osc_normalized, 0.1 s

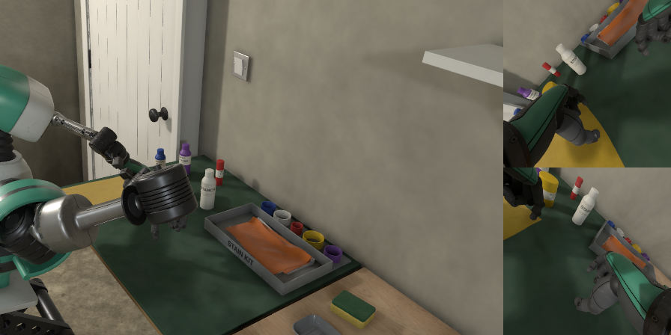R 439 -89 55, -2 4 -100, 99 10 -2, 37, tips 15 11 124, 15 83 125, 7 43 74, -10 40 66, -22 39 59. L 457 103 58, -1 -3 -100, -98 22 1, 37, tips 15 -11 124, 15 -82 125, 6 -43 74, -10 -40 66, -22 -39 59. Base. Camera -167 -1079 850, 60 67 -44, 77 -63 11

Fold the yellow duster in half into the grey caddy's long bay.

[0.000, 0.000, 0.000, 0.000, 0.000, 0.000, 0.23, 0.000, 0.000, 0.000, 0.000, 0.000, 0.000, 0.000, 0.000, 0.000, 0.000, 0.000, 0.000, 0.000, 0.000, 0.000, 0.000, 0.000, 0.000, 0.000, 0.000, 0.000, 0.23, 0.000, 0.000, 0.000, 0.000, 0.000, 0.000, 0.000, 0.000, 0.000, 0.000, 0.000, 0.000, 0.000, 0.000, 0.000, -0.006, 0.050, 0.003]
